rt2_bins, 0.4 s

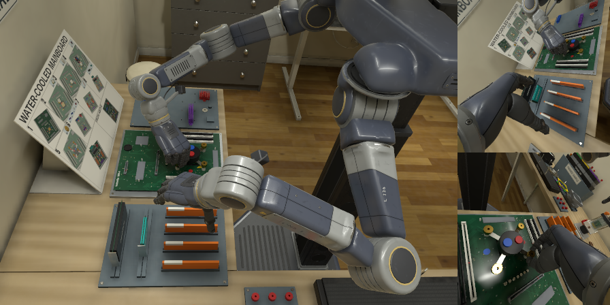R 450 40 45, 0 -1 -100, -69 72 0, 5, tips 15 32 124, 16 59 125, 7 45 63, -10 42 56, -22 42 51. L 413 310 191, 0 0 -100, -71 70 0, 96, tips 15 12 123, 21 -106 124, 4 -106 125, -13 -107 122, -28 -104 102. Base. Camera 424 746 825, -12 -69 -72, -99 6 10

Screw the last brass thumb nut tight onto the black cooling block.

0 129 128 129 129 128 90 255 128 128 128 128 128 128 128 128 128 128 128 128 128 128 128 128 128 128 128 128 128 0 128 128 128 128 128 128 128 128 128 128 128 128 128 128 128 128 128 128
